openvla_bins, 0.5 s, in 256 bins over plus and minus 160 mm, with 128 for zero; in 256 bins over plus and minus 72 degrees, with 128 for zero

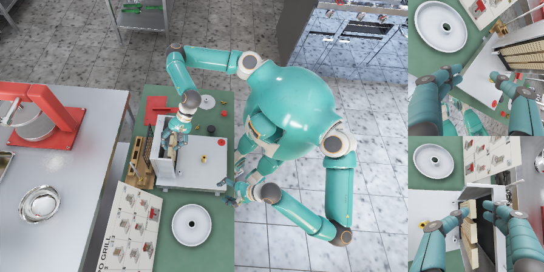R -138 43 950, -40 75 52, -91 -25 -33, 24, tips 0 -21 145, 12 20 146, -12 20 147. L 82 237 962, -64 16 75, -43 -89 -17, 50, tips 0 34 146, 12 -33 147, -12 -33 147. Base. Camera 1174, 5 -48 -88

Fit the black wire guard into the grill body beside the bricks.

114 104 112 148 98 94 59 128 127 128 128 129 128 128 129 128 128 128 128 128 128 128 101 128 128 128 128 128 128 128 128 128 128 128 128
